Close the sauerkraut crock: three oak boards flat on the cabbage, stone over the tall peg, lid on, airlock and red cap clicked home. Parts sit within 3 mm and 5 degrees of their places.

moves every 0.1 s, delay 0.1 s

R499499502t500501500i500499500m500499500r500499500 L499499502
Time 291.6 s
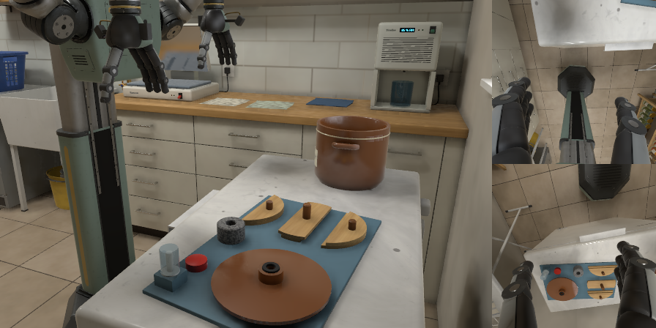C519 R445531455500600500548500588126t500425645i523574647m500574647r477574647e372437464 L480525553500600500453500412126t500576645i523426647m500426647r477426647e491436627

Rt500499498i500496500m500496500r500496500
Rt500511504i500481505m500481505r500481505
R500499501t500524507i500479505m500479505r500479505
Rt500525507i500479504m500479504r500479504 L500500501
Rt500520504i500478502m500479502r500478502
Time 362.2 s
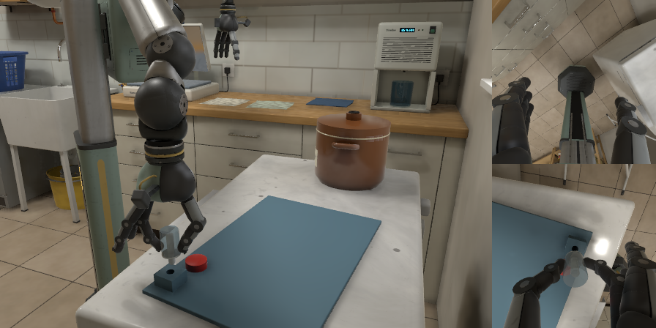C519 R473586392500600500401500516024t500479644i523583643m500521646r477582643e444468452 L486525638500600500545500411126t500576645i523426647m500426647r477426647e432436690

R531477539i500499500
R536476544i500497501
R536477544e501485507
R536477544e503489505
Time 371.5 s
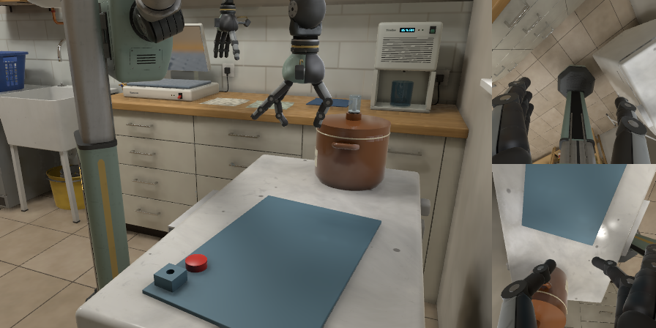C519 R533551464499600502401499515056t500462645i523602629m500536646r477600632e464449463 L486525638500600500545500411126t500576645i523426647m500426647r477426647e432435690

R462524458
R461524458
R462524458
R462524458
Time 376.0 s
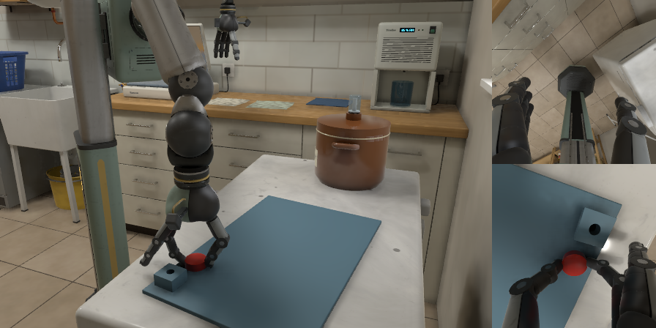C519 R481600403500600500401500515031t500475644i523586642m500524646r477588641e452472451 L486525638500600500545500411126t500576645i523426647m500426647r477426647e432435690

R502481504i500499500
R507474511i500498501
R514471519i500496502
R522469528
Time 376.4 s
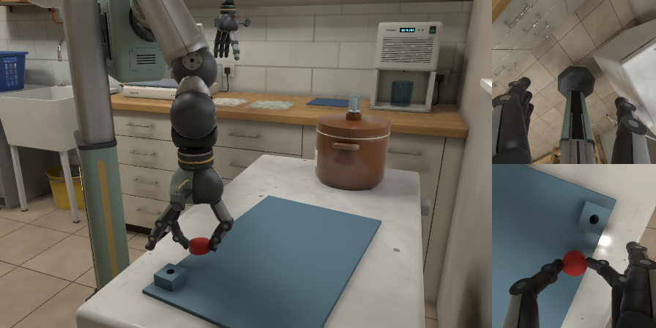C519 R483591406500600500401500515031t500475644i523584642m500524646r477588641e451466453 L486525638500600500545500411126t500576645i523426647m500426647r477426647e432435690

R529469536500501500500e496479508
R532470540i500497501r500501499
R533470540
R532471540
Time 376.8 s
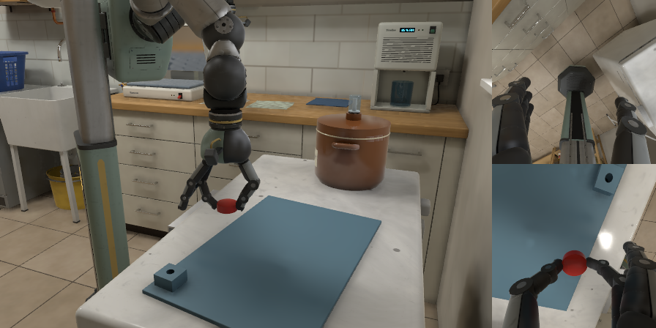C519 R495579419500600500401500516031t500475644i523581644m500524646r477587641e449456457 L486525639500600500545500411126t500576645i523426647m500426647r477426647e432435690

R533471540i500498501
R533471540
R533470540
R533470540
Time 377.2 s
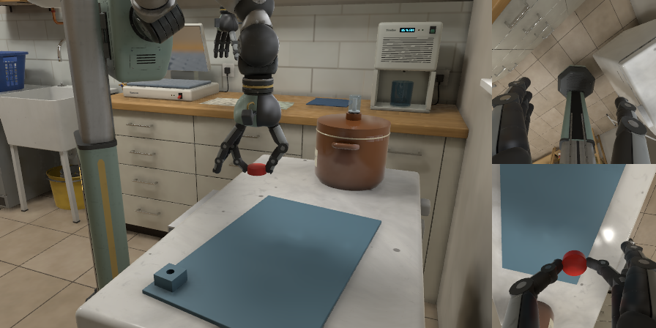C519 R511565439500600500401500516031t500475644i523578645m500524646r477584643e451450460 L486525638500600500545500411126t500576645i523426647m500426647r477426647e432435690

R532470540
R532470541
R533470541500499500500e520499505
R534472541
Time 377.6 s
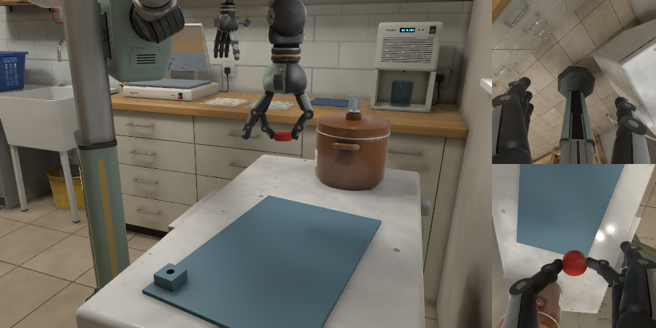C519 R526552457500600500401500516031t500475644i523578645m500524646r477584643e457446463 L486525638500600500545500411126t500576645i523426647m500426647r477426647e432435690

R535473542
R534476541
R535480543
R536483545
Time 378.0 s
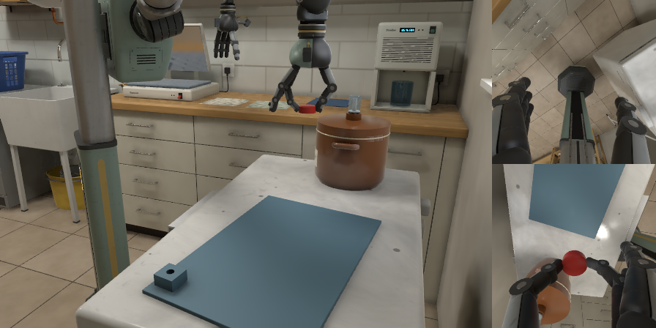C519 R541541475500600500401500516031t500475644i523578645m500524646r477584643e468446467 L486525638500600500545500411126t500576645i523426647m500426647r477426647e432435690

R537486545
R538490545
R538493546
R536496546500500499500
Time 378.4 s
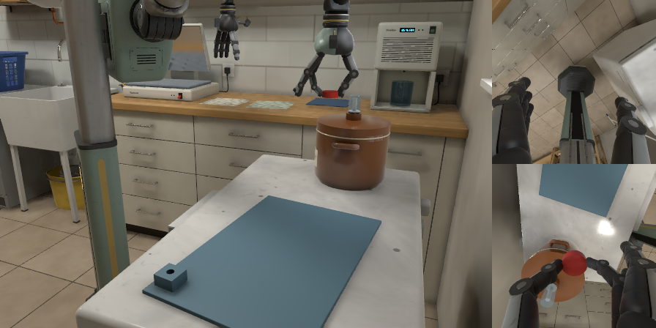C519 R558537495499600500401499516031t500475644i523578645m500524646r477584643e485445476 L486525638500600500545500411126t500576645i523426647m500426647r477426647e432435690

R535498544
R531499539
R526499533
R521498527
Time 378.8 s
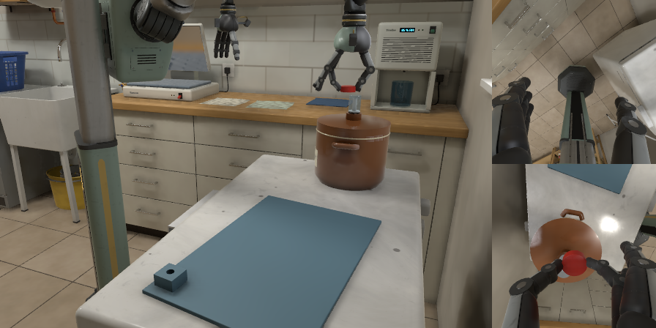C519 R573536513499600499401499516031t500475644i523578645m500524646r477584643e500443493 L486525639500600500545500411126t500576645i523426647m500426647r477426647e432435690

R515498520
R509499512
R503499505
hold
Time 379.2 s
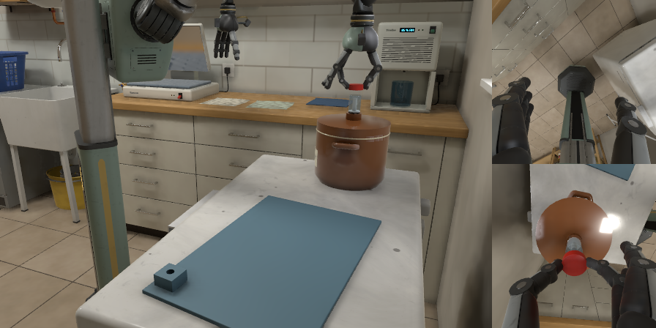C519 R579536521500600500401500516031t500475644i523578645m500524646r477584643e506444502 L486525639500600500545500411126t500576645i523426647m500426647r477426647e432435690

hold
hold
hold
hold
R497499498
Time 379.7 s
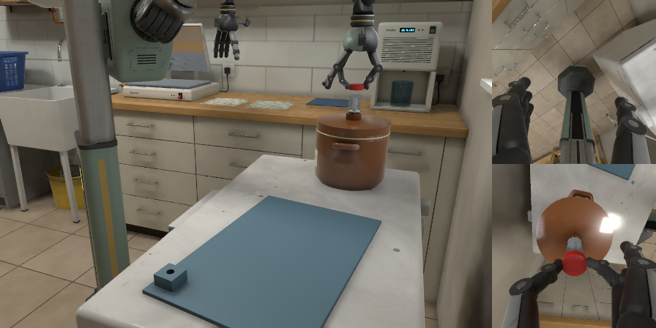C519 R579536521500600500401500516031t500475644i523578645m500524646r477584643e506444502 L486525638500600500545500411126t500576645i523426647m500426647r477426647e432435690

R497501496
R497502496500500501500
R497503496
R497503497
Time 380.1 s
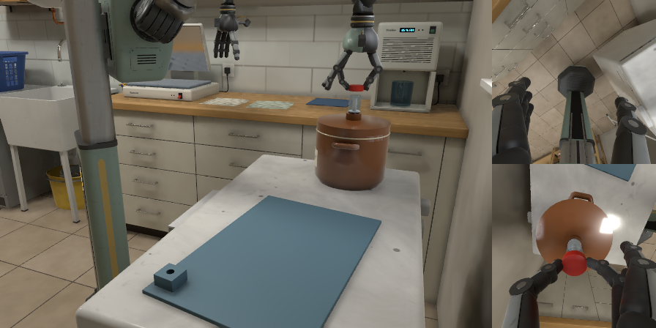C519 R579537520500600500401500516031t500475644i523578645m500524646r477584643e506444501 L486525638500600500545500411126t500576645i523426647m500426647r477426647e432435690

R497503498
R498503500
R498504500
R498505501
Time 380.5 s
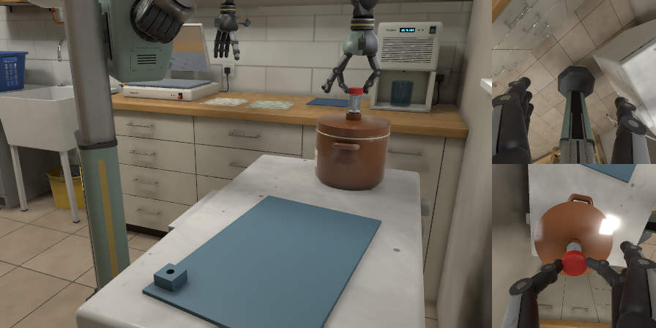C519 R579539518499600500401499516031t500475644i523578645m500524646r477584643e507445500 L486525638500600500545500411126t500576645i523426647m500426647r477426647e432435690

R498505501
R499504501
R499504500
R498505500
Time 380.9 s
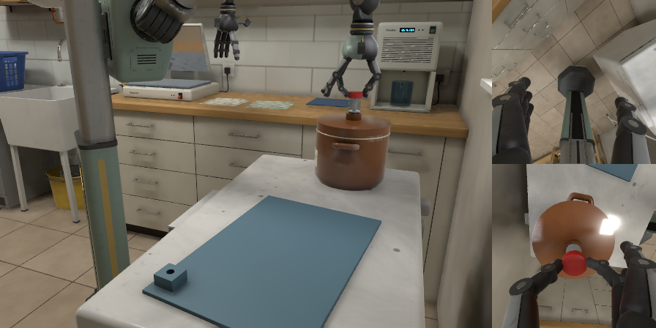C519 R579542518499600500401499516031t500475644i523578645m500524646r477584643e507446500 L486525638500600500545500411126t500576645i523426647m500426647r477426647e432435690

R498505500
R498507500
R498509500
R498511500
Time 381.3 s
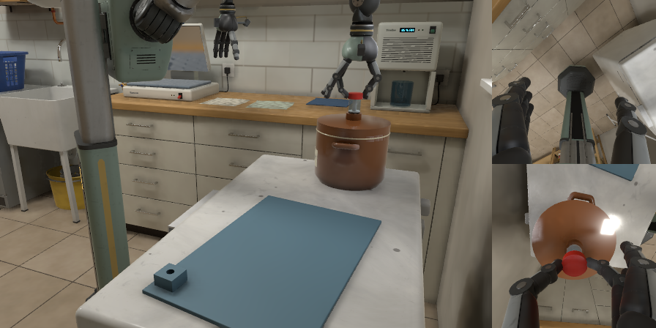C519 R579542518500600500401500516031t500475644i523578645m500524646r477584643e508447500 L486525639500600500545500411126t500576645i523426647m500426647r477426647e432435690

R498514500
R498515500
R499498500
R499496499500500500500
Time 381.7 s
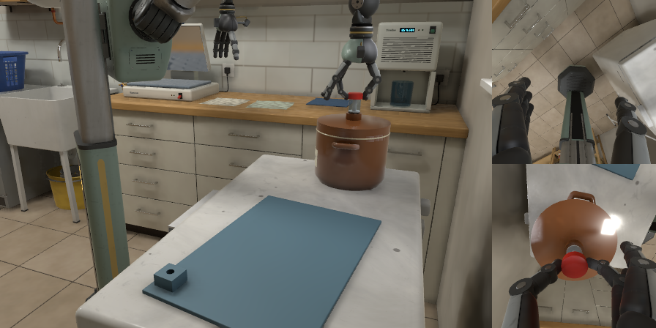C519 R579543518500600500401500516031t500475644i523578645m500524645r477584643e508447500 L486525639500600500545499411126t500576645i523426647m500426647r477426647e432435690

R499499500
hold
hold
hold
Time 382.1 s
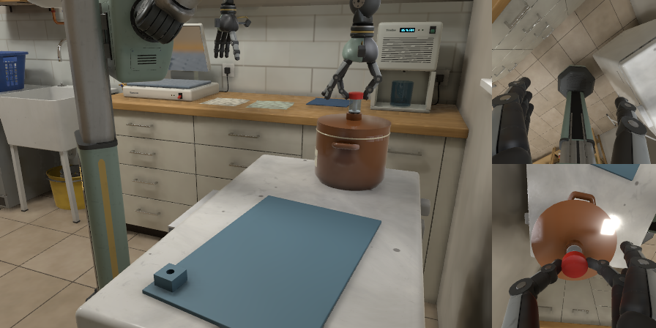C519 R579543518500600500401500516031t500475644i523578645m500524646r477584643e508447500 L486525638500600500545500411126t500576645i523426647m500426647r477426647e432435690

R498500500
R497501500499500501500
R497503500
R498505500
